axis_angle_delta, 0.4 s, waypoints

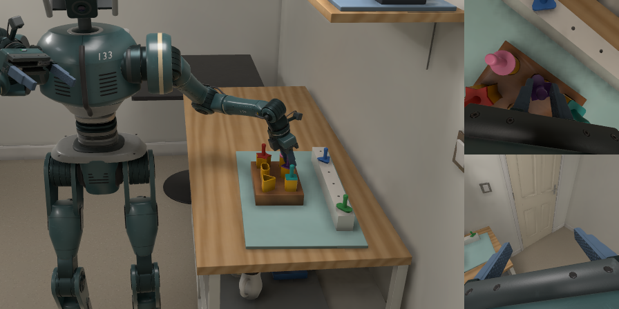R 446 -26 1347, 61 72 -32, 79 -57 23, 110. L 45 631 915, -13 33 -94, 94 34 -1, 30. Base. Camera 1718 244 1797, -89 10 -45, 10 99 2

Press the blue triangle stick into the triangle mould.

right position: 0.0 0.0 0.0
left position: -3.7 6.5 3.4; rotation: 0.02 -0.18 -0.98 1.5
base: 0.0 0.0 0.0
